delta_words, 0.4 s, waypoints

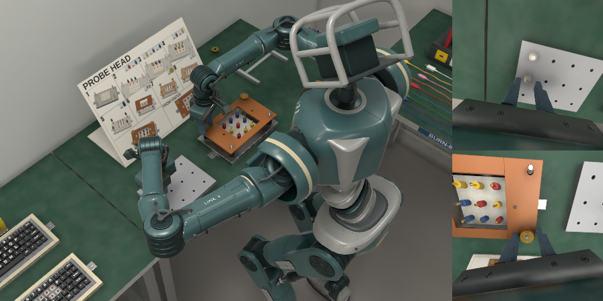R -72 1283 1119, 0 100 -1, -45 -1 -89, 35. L -203 1304 881, 0 100 0, 68 0 74, 28. Base. Camera 1357, -1 78 62, 100 1 0

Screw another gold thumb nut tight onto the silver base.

R up 22 away 1 tipaway 0 L up 6 tipaway 0 B500500500
